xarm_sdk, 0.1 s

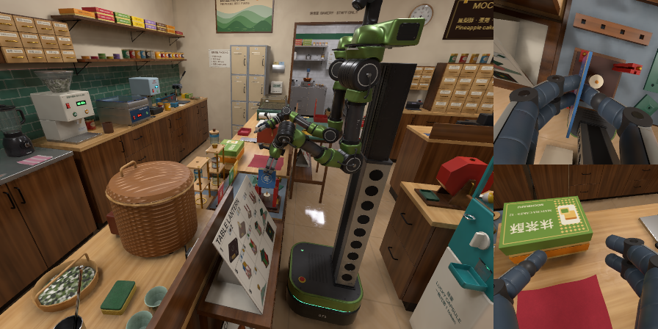R 571 -337 1139, 82 -24 -53, -20 -97 14, 65, tips 0 -42 145, 12 41 146, -12 41 146. L 414 274 1114, 28 9 -95, 16 -99 -5, 0, tips 0 11 144, 12 -2 144, -12 -6 145. Base. Camera 298 1261 1611, 20 -88 -42, -97 -22 1
right.set_servo_cartesian([571.3, -337.0, 1138.9, 165.1, -57.0, 1.2])
right.set_gripper_position(441)
right.move_thumb(0.0, -41.6, 145.1)
right.move_index(11.5, 41.0, 146.4)
right.move_middle(-11.5, 41.0, 146.4)
left.set_servo_cartesian([414.2, 274.2, 1113.8, -177.3, -17.2, 8.3])
left.set_gripper_position(0)
left.move_thumb(0.0, 10.7, 143.6)
left.move_index(11.5, -1.9, 143.8)
left.move_middle(-11.5, -5.5, 145.3)
base.move(0.0, 0.0, 0.0)

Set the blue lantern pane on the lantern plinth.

right.set_servo_cartesian([571.1, -336.9, 1138.9, 165.1, -57.0, 1.2])
right.set_gripper_position(444)
right.move_thumb(0.0, -41.8, 145.1)
right.move_index(11.5, 41.3, 146.4)
right.move_middle(-11.5, 41.3, 146.4)
left.set_servo_cartesian([413.3, 273.6, 1106.3, -177.2, -17.2, 8.4])
left.move_thumb(0.0, -6.6, 135.4)
left.move_index(11.5, 15.9, 132.9)
left.move_middle(-11.5, 9.3, 138.0)
base.move(-0.1, 0.1, 0.0)
